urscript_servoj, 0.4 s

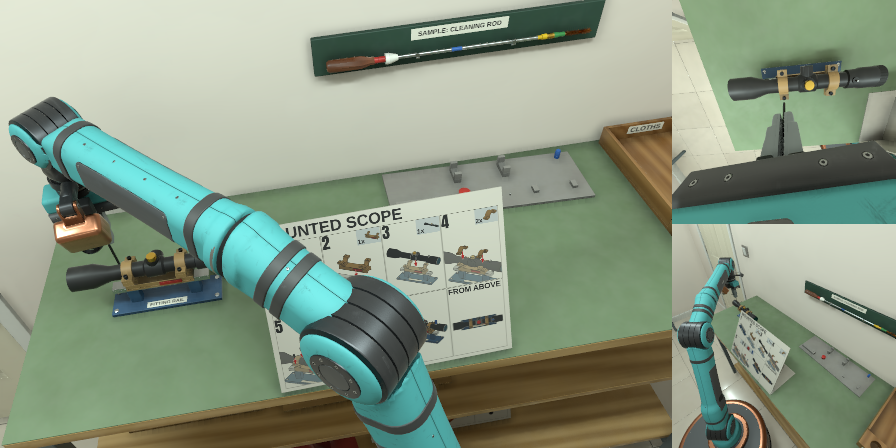R joints -47 16 68 0 95 -141, 580 551 1066, 0 0 -100, 14 -99 0, 4. Base. Camera -147 204 1757, 70 -6 -72, -15 -99 -7
servoj([-0.8157, 0.2849, 1.1923, -0.0007, 1.6578, -2.4626])
rq_move(247)
set_base([0.000, 0.000, 0.0000])

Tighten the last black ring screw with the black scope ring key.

servoj([-0.8173, 0.2793, 1.2187, -0.0002, 1.6399, -2.6172])
rq_move(245)
set_base([0.000, 0.000, -0.0002])
